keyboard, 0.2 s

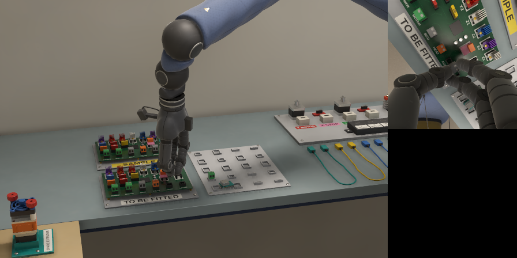R -60 709 1436, -3 99 16, 34 -14 93, 0, tips 0 -10 175, 15 15 178, -15 -1 173. Base. Camera 774, 0 39 92, 100 1 0

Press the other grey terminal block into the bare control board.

> a3 f10 s3
